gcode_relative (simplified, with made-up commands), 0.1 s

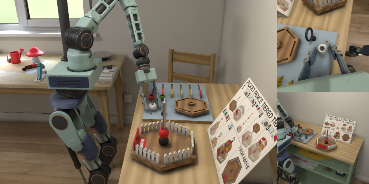R 390 -43 47, 23 -47 -85, -90 -43 -1, 53. Base. Camera 446 -1336 701, -9 91 -41, 100 9 -2

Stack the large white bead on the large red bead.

G91 G1 X-0.2 Y-0.5 Z-0.7
